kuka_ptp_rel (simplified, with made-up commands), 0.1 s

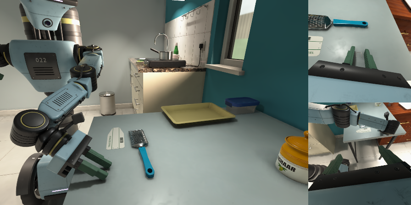R joints 54 27 -27 114 -87 85 -26, 411 -41 230, 4 85 -53, 99 2 11, 110. L joints 76 5 -87 25 -150 90 105, 650 324 15, 16 78 -60, 98 -20 0, 29. Torso joints 128. Camera 1000 380 328, -92 21 -34, 21 98 2

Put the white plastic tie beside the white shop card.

L: GRIP(29.1)
